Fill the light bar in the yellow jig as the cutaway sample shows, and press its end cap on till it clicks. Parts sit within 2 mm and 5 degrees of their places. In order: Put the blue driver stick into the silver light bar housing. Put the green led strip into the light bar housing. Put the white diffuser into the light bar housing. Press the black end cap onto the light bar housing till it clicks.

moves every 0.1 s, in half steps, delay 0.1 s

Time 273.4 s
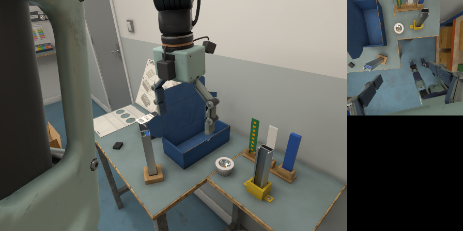C530 R503563359500600501573500432138e488460280

hold
B500502498
B501507493
B501513487
B502520481
B502525475
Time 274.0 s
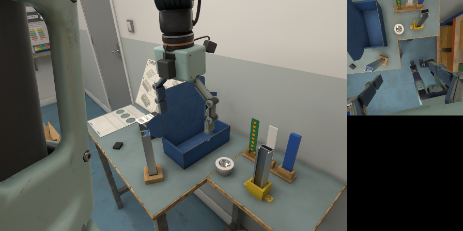C530 R503563362500600501571500429138e486460283

B503530470
B503532468
B504534466
B504533466
B503531468
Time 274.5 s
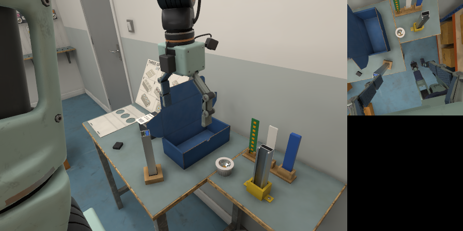C530 R505563371500600501562500421138e478460295

B503529470
B502525475
B502521479
B501515485
B501508492
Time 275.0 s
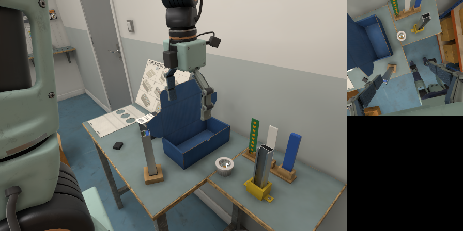C530 R507563378500600501554500416138e473460304

hold
hold
hold
hold
hold
R512504500500500500460
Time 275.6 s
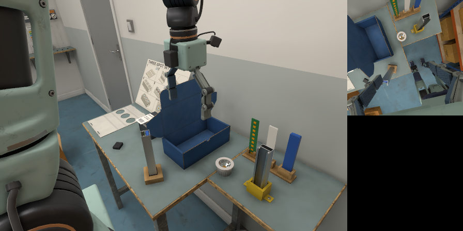C530 R507563378500600501554500416138e473460304

R531508502502500498460
R557516505502498498460
R579522506503498496460
R596526506503498496460
R601526505503498494460
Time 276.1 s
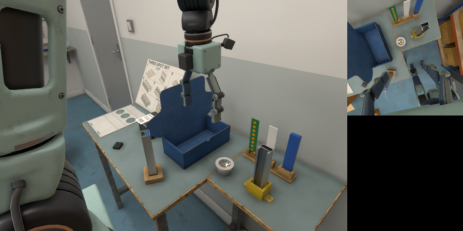C530 R521567379503600502555500416095e482463309

R604528507505496493460
R606528509505496493473
R606528507505498491500
R604528507505498491500
R604528507505498493500
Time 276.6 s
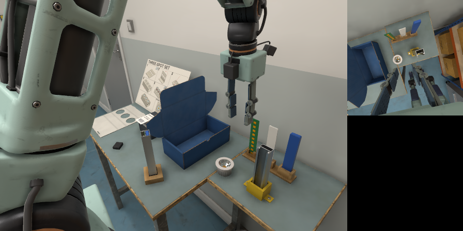C530 R551575381508600506557500418046e498471314

R606528509505498493500
R606528507505496491500
R602528507505496491500
R598526508505498493500
R588524507503498494500
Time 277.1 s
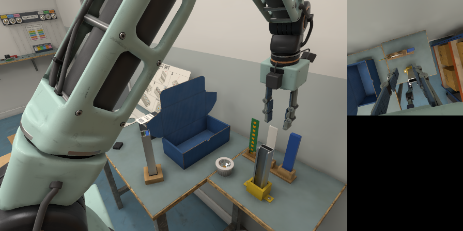C530 R579582383513599510560500420046e515484319

R561516506503498494500
R539508505
R516502502
hold
hold
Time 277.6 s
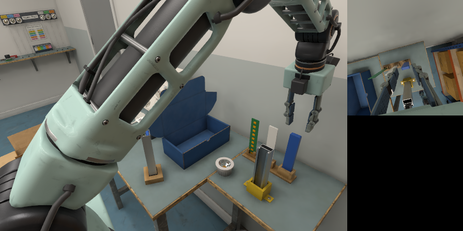C530 R592586384515598512560500420046e520489320

hold
hold
R500510502
R500522502
R500532502500502500500
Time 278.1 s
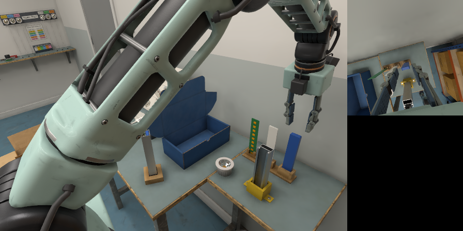C530 R592587384516598512560500420046e520490321

R500534502
R500530502e510510499
R500524500e510508497
R500512498
hold
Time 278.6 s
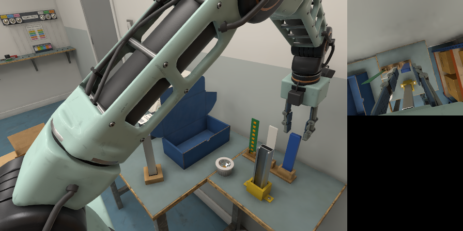C530 R592595384516598512560500420046e522492321

hold
R500500500500500500460
R500500500500500500460
R500500500500500500460
R500500500500500500461
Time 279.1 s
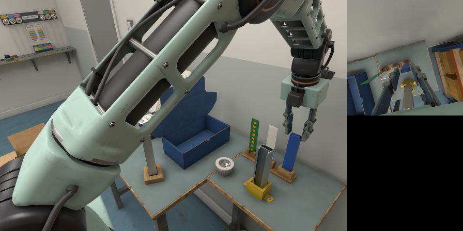C530 R592595384516598512560500420030e522492321

hold
hold
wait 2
R500488500
R500470500
R500442500
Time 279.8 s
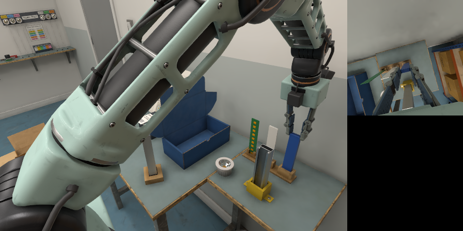C530 R592593384516598512560500420030e521491321

R500418500
R494404497
R485396494
R470394488
R460400483
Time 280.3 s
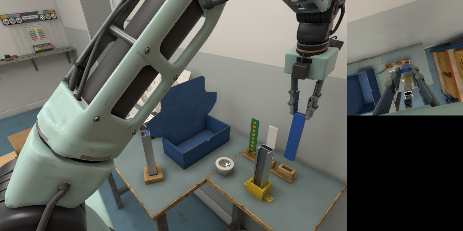C530 R589569383516598512560500420030e513481317

R455406480
R451410476
R437428468
R425448463
R429474467
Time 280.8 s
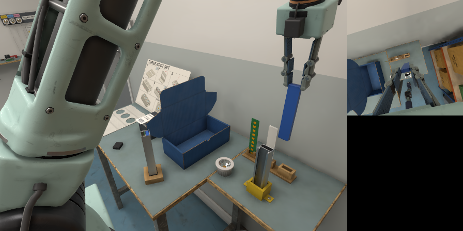C530 R574546376517598512560500420030e496468308

R442496475
R466514484
R487520494
R498514498
hold
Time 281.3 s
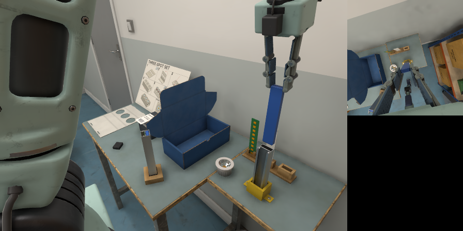C530 R563547371516598512560500420030e489464304

hold
hold
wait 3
R498506498
R498510498
R500510498
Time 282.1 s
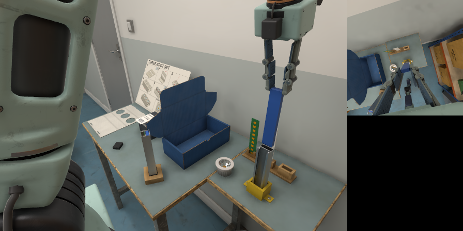C530 R563548371516598512560500420030e489464304

R500510498
R500510500
R500510500
R500512500
R498520500
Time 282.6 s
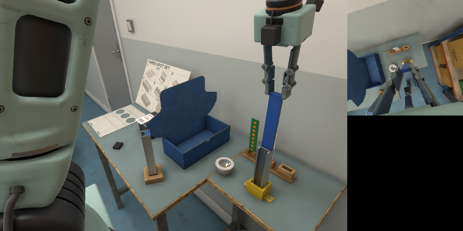C530 R563551371516598512560500420030e490464304

R498534500
R500548500
R500564500
R500578500
R500584500e531516506
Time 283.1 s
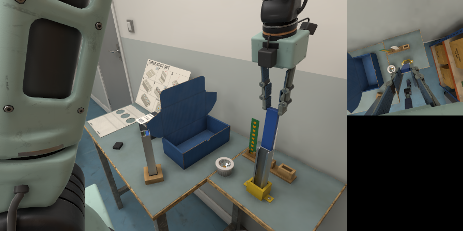C530 R563566371516598512560500420030e493466306

R498588498e533520508
R498584498
R498576500
R500558500
R500544498
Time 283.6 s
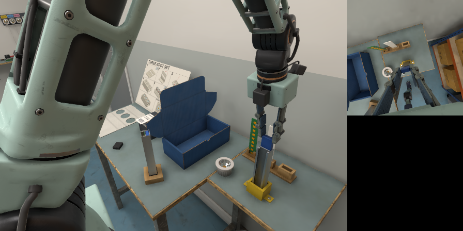C530 R563588371516598512560500420030e502471310

R498526500
R498516500
hold
hold
hold
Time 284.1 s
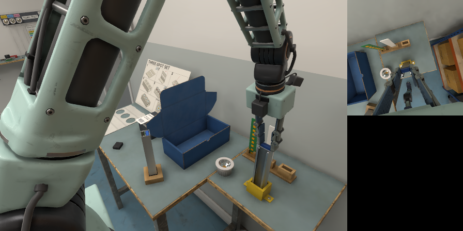C530 R563592371516598512560500420030e503473311

hold
R500500500500500502516
hold
R500500500500500500500
R498500500
hold
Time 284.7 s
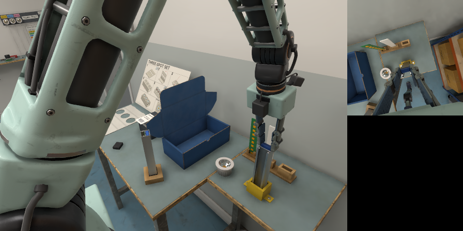C530 R563592371516598512560500420030e504473311

hold
hold
hold
hold
hold
